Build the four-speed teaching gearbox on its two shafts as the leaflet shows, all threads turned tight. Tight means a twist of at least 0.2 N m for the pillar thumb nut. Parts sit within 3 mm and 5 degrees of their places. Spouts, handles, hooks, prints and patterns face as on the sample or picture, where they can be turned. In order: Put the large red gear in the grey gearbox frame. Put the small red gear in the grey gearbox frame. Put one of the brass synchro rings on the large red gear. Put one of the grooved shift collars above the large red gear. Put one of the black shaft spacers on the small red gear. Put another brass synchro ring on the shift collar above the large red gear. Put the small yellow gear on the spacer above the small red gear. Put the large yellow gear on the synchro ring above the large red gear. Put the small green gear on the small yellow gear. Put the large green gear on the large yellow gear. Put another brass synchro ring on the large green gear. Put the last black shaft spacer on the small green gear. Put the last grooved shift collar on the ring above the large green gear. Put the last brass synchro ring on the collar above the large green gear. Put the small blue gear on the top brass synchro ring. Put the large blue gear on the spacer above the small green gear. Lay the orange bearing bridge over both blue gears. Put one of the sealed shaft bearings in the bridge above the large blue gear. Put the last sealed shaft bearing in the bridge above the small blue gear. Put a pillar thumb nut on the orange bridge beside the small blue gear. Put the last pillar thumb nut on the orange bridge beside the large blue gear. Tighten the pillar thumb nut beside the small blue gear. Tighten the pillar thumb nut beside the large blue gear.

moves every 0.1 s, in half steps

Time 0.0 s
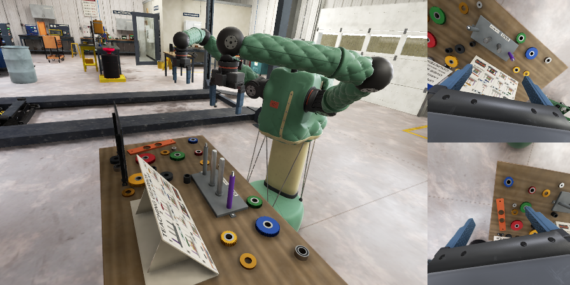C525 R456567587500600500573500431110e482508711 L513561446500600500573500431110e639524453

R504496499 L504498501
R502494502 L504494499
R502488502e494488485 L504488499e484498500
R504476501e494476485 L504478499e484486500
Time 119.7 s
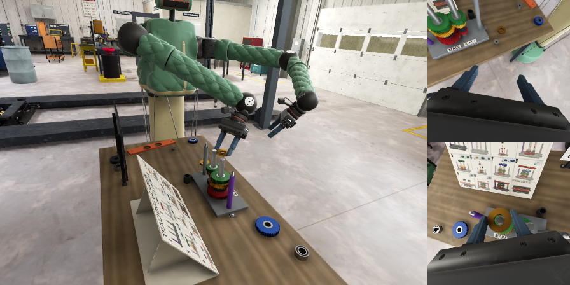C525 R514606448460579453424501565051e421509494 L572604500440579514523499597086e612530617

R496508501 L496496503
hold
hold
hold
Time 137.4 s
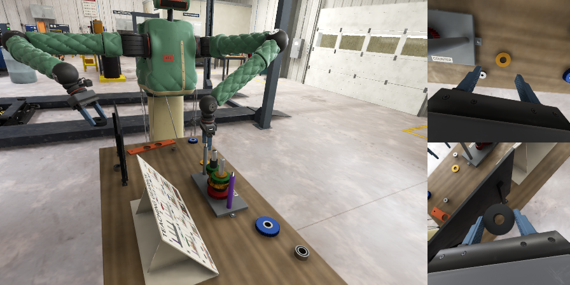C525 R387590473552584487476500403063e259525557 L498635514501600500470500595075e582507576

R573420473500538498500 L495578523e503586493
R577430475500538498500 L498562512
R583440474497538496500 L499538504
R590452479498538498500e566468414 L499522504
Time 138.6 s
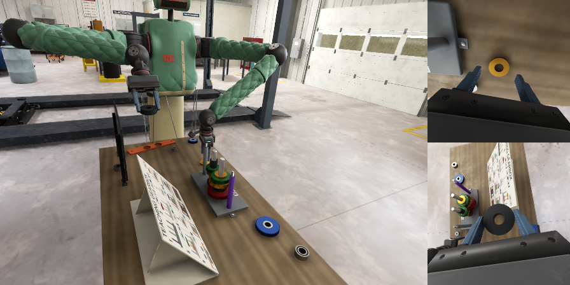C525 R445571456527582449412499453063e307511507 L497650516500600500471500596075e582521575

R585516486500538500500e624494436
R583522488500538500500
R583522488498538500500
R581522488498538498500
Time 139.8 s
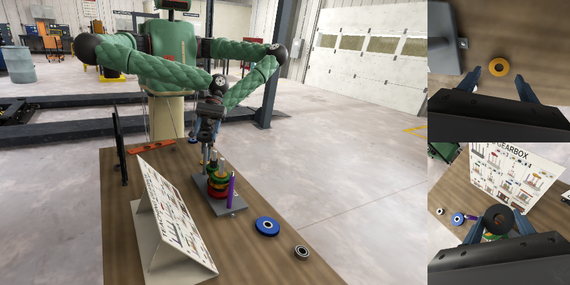C525 R498592447479580444406499535063e386521487 L497650516500600500471500596075e582521574

R575546503496534501500
R563546503498528500500
R547546501498520500500
R531540502498514500500
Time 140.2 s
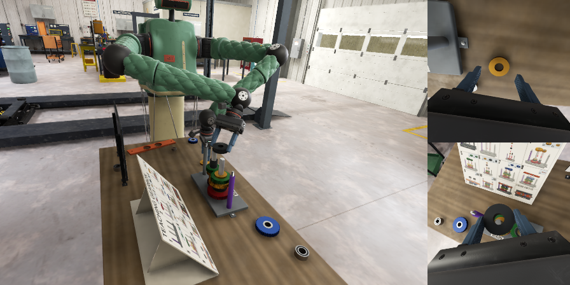C525 R513603447466579449416499554063e408529490 L497650516500600500471500596075e582520574

R514532502
R502520502500502500500
R498506500
R498498502
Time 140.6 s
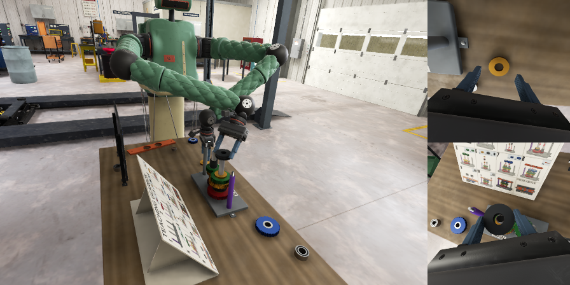C525 R515609447464579450418499557063e412532491 L497650517500600499471500596075e582520574

hold
hold
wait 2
R496494501 L496498501
hold
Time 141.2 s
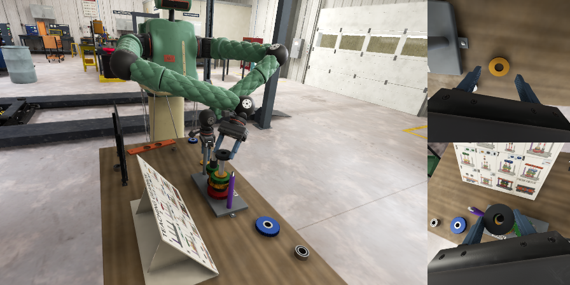C525 R515609447464579450418499557063e412533491 L497650516500600499471500596075e582521574

hold
hold
R496500503 L496508501
R494508503 L494520501500502500500
R494512501 L494532501
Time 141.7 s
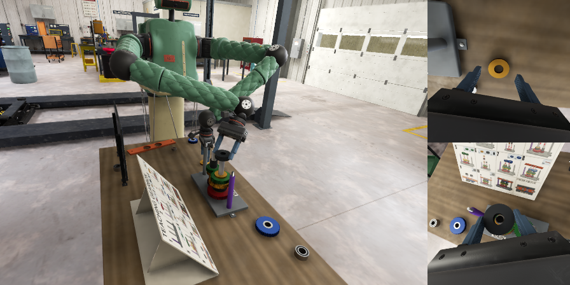C525 R514610447464579450418500557063e412533491 L496652516500600500471500596075e581522574

R496514501498502500500 L496536501
R496516503 L496530503502500498500
R499522504 L498522502e495538497
R498534502 Le500534502
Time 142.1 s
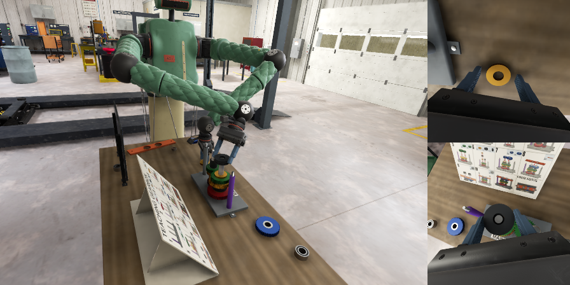C525 R514614447464578449418500558063e412536491 L496659516500600500472500596075e580528572

R498548502 L498502502
R498548502
R497544505
R496528503
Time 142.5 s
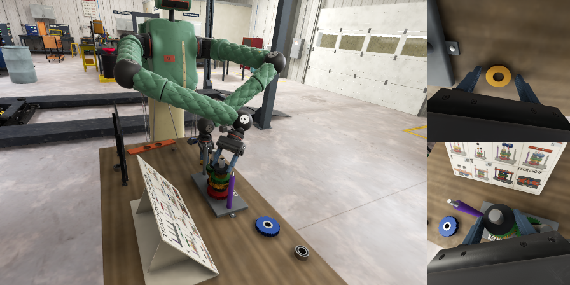C525 R514626447464578449418500558063e414542492 L496660516500600500472500596075e580530573

R498516502
hold
R499498504
R498496502500500500510 L498498502500500500465
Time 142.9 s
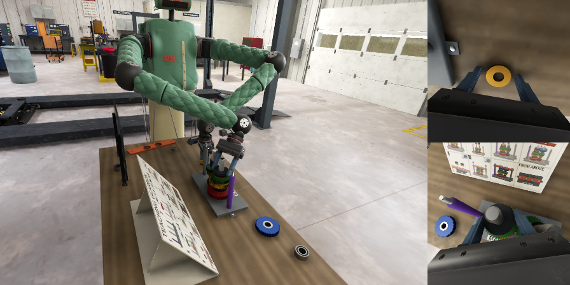C525 R514629447464578449418500558063e414543493 L496660516500600500472500596075e580530573

R498496502500500500505
hold
hold
hold
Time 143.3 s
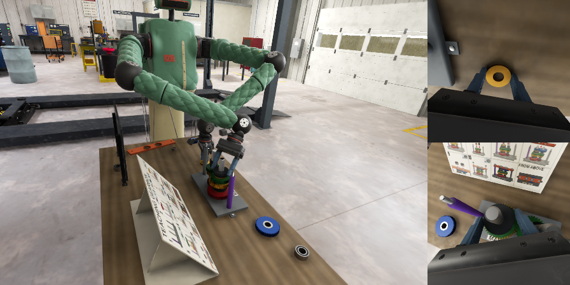C525 R514628447464578449418500558068e415543493 L496660516500600500472500596051e580530573

hold
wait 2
R496484503 L498484502
R496468503 L498470502
R498440500 L498450502
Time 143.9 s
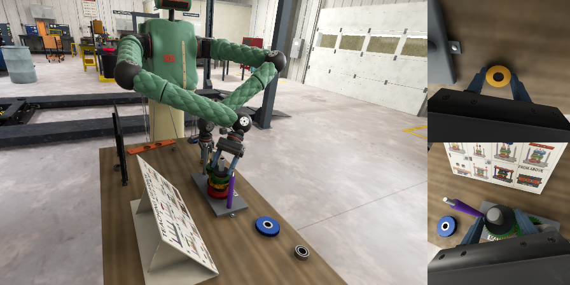C525 R514627447464578449418500558068e414542492 L496658516500600500472500596051e581528574

R496420503 L495436507
R494404503e495456495 L490428516e509462505
R489408506500496500500e491456493 L486430526e509462507
R475430510500492500500e475466492 L483422535e512458512
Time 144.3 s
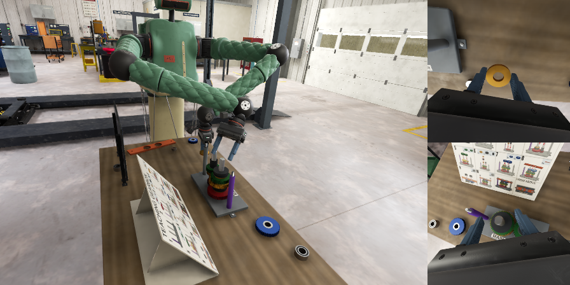C525 R513608447465578449418500557068e410532490 L495644519500600500472500596051e583519576

R456460516502486500500 L479416539500500500500e510458515
R433486524502478500500 L479424537e506462511
R415494528500470500500 L483436533
R402496532500466500500 L487452522
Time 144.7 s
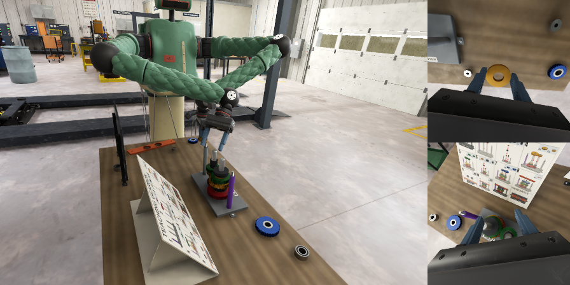C525 R500603452473578444410500543068e392526487 L491628527500600500472500596051e586508579

R399500539500466500500 L492472513
R395502539500464500500e374490498 L497486507
R400500539502464500500e378488506
R399500541502464500500e372492512 L500498502
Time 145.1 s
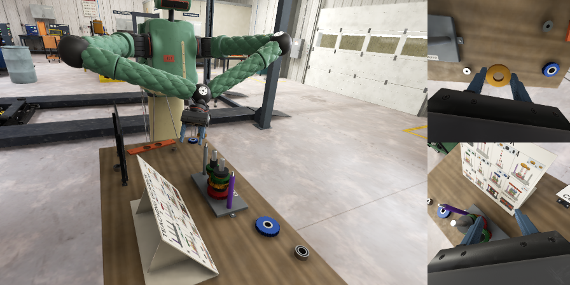C525 R479603460489578439402500518068e364522487 L490625528500600500472500596051e586507580

R401500543502464500500e373498518
R405500540500466500500e382498525
R414498535500470500500e393494528
R432502530500476502500
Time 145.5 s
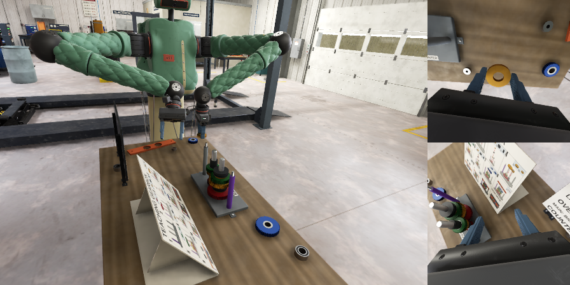C525 R459604468505579438400501493068e337521493 L490626528500600500472500596051e586507580

R451494523500482502500
R466498517500488502500
R479498511502492500500
hold
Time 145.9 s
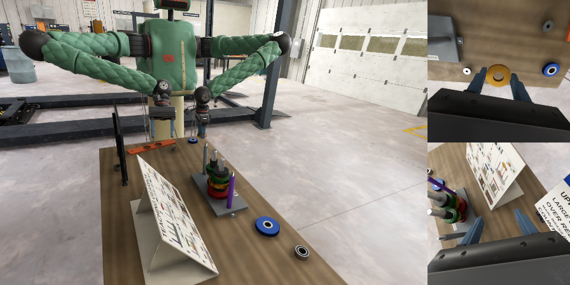C525 R451604471510579439401500483068e326520497 L490625528500600500472500596051e586507581

hold
R500498502
hold
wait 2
R503496504 L503496504
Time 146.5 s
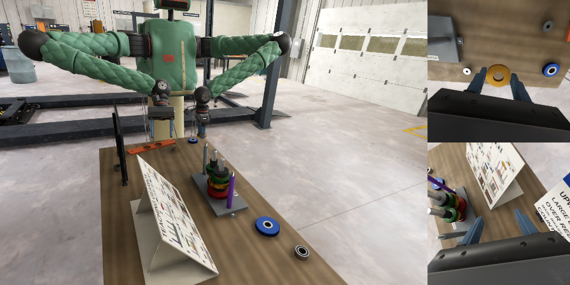C525 R451604472511579440402501483068e325521497 L490625528500600500472500596051e586507580

R505496505
L503496504
hold
hold
hold
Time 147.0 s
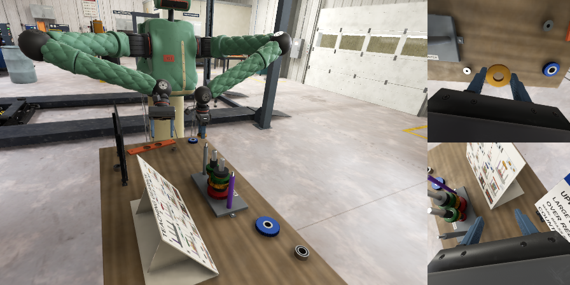C525 R451604472511579440402501483068e326521497 L490625528500600500472500596051e587507581

B500502498
B498509490
B496520480
R503494506 B495531469
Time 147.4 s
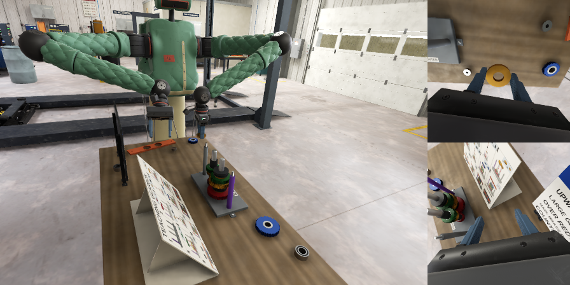C525 R448604473509579440401501486068e324521503 L489625528500600500475500597051e588507579

B494541459
B492550450
B491557444
B491561439
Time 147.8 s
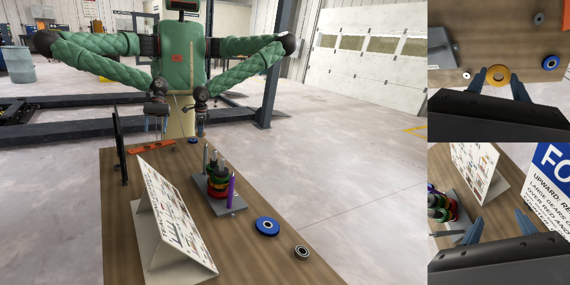C525 R440604483501579439400501499068e320520529 L488625532500600500488500599051e592507568

B492564435
B492564435
B491564436
B491561439
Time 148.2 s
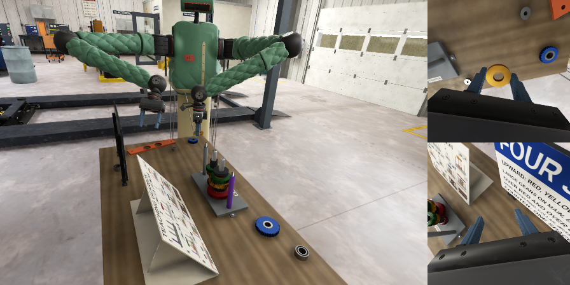C525 R429604497489579440402501518068e320521565 L485625536500600500507500600051e594507552

B492557443
L503496504 B493549451
B493542458
B494533467
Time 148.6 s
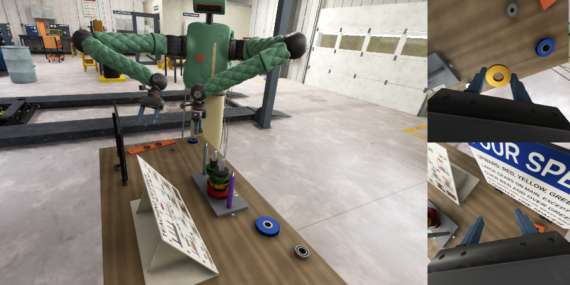C525 R423604510480579442406500533068e325521594 L485625540500600500522500598051e593507539

B496522477
B498511489
B501509496
B504517498
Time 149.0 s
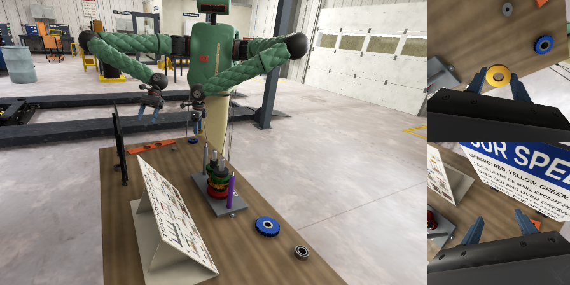C525 R422604514478579443407501537068e328521602 L485625541500600500526500596051e594507535

B507531495
B510543493
B512551493
B512553492
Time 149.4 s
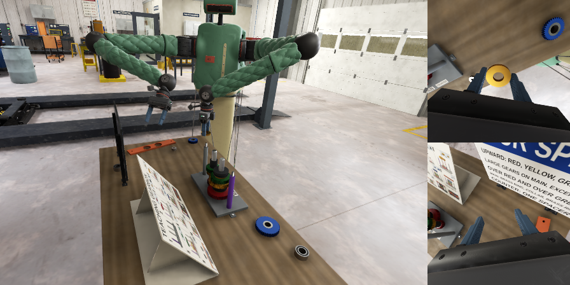C525 R435604510477579443408501539068e343520597 L499625536500600500528500596051e609507528

B511549493
B509539495
B505524497
hold
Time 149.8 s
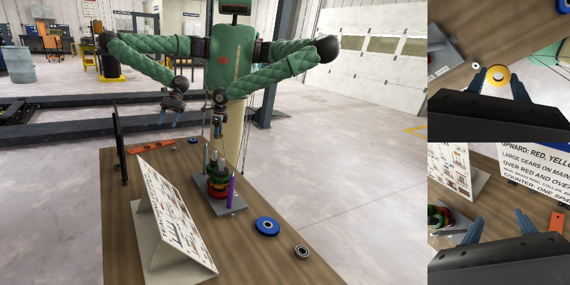C525 R449604505475579444408500540068e357521596 L513625530500600500530500595051e620507520

hold
hold
hold
hold
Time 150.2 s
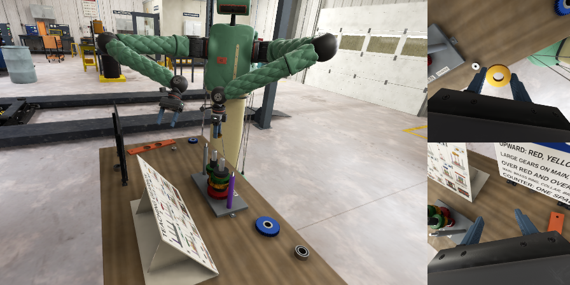C525 R447604505476579444408501540068e357521596 L511625531501600500530500595051e621507520

hold
hold
hold
hold
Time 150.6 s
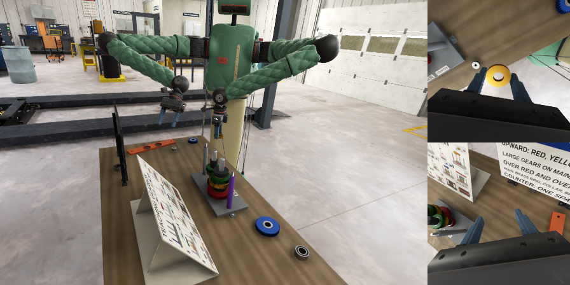C525 R448604505476579444408500540068e357521596 L512625530500600500530500596051e621507520

R503500510502500500512 L501490492
R509506519506500497500 L505482477
R517516536513502494500 L507468452
R522524551519504493500 L506454432
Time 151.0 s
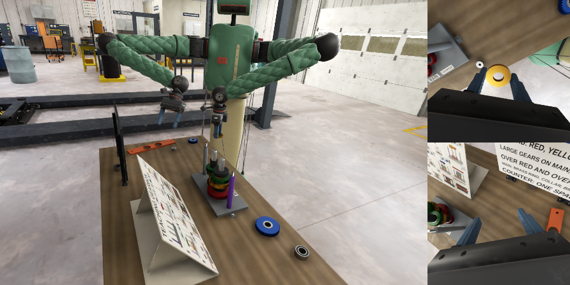C525 R449606509478582448409501541080e357521596 L512622525500600500530500595051e623505521

R526532569525504490500e503510495 L506444416e507482505
R530538583529504488500e500512498 L505440410500498500500e503482504
R531542590532504485500e500518500 L505436406498496500500e503484504
R532544592534504485500e500524500 L505438406498494500500e500490502
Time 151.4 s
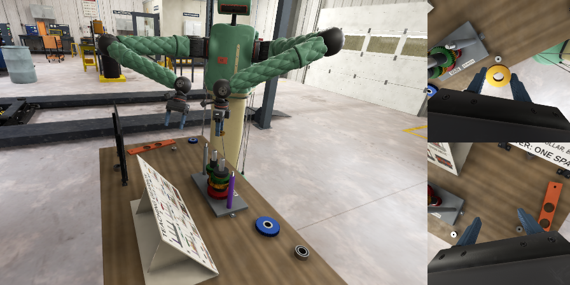C525 R455614525484593466410500544080e356524597 L513610505500600500528500596051e626500523

R534544592534504485500e500526500 L504446404500494500500e494496499
R536544594534504483500e500528500 L505452396500492500500e483502494
R536542594530504484500e500530502 L505470394498490500500e474516490
R534542596528504486500e500534502 L506486390498488500500e468524486
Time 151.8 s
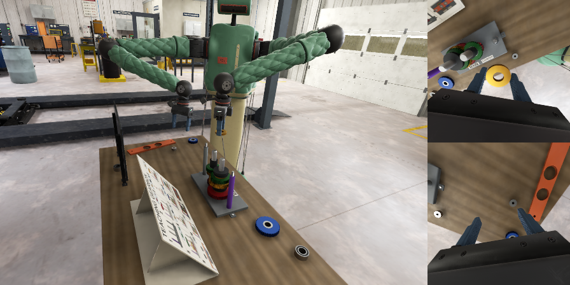C525 R462624544495599489411501546080e356529598 L513601484500600500523500597051e624498523

R534544596521502491500e502536500 L508496388498488500500e459532484
R534544592511502494500e506538497 L506502390498488500500e453536483
R534544594e507542495 L507506394498488500500e449540481
R533542590e509544493 L505508406498488500500e447540481
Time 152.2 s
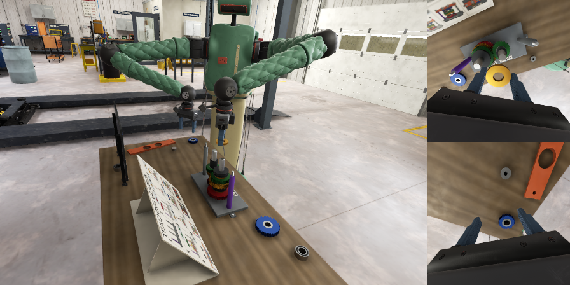C525 R469634564500600499412500548080e356537599 L514602460500600500514499599051e617503520

R530542585e511544492 L506520430498490500500e453546485
R527544573e513544490 L504532455e460546486
R520548554e513542492 L505534477498498500500e464540489
R512546531e511536494 L501524494
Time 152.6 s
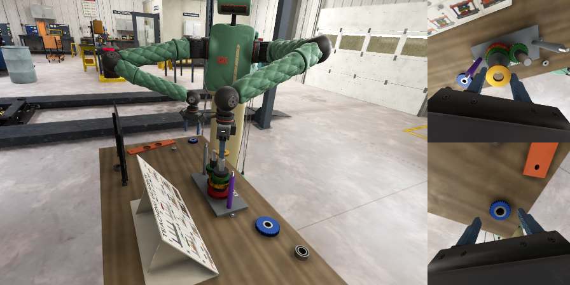C525 R474643578500600499412500548080e358546598 L514607449500600500509500600051e612509518

R506536515e509524495 L502510502
R503524508
L503496504
R502500502
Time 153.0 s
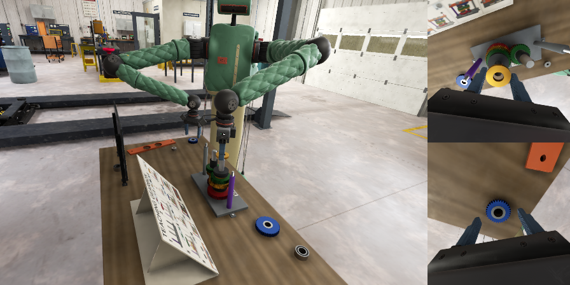C525 R475650581500600499412500548080e359550597 L514610448500600500509500600051e612510518

R502498502
hold
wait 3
L504496501
hold
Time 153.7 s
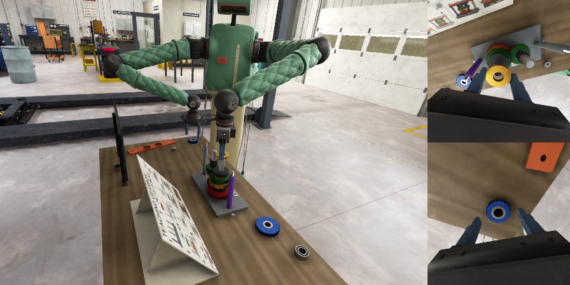C525 R475650581500600499412500548080e359550597 L514610448500600500509500600051e612510518

hold
hold
R502510502 L502504502
R504522501502498500500 L500512502
R505532503 L500516502502498500500
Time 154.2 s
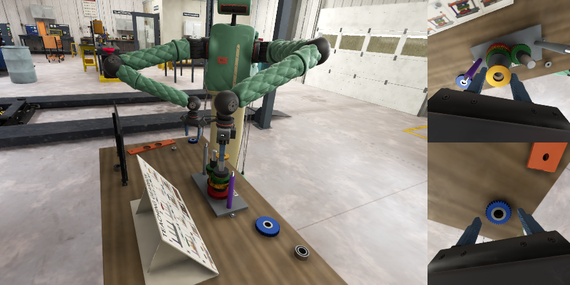C525 R475653581500600500412500547080e360552597 L514611448500600500509500600051e611511518

R505536503 L502518502
R503532504e511514490 L502522502
R503522504 L502526502
R502510502 L502536502
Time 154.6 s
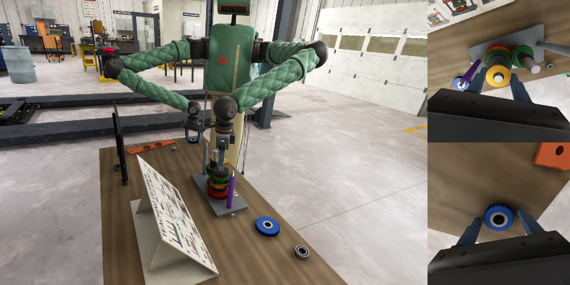C525 R476659581500600500412500547080e361555596 L514616448501600501508499600051e610514518

R502502502500500502500 L503546504
L503538504
L502522502
L502508502
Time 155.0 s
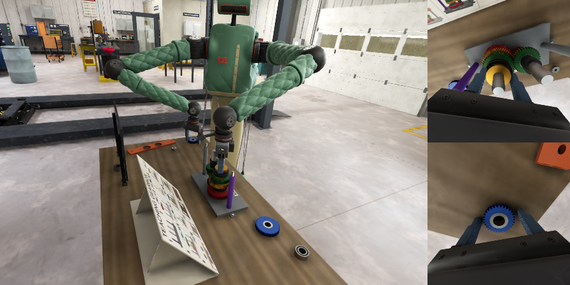C525 R476660581500600501412499547080e362556596 L514625448500600501508499600051e609519517

hold
hold
R502498502500500500465 L502496502500500500510
L502496502500500500506
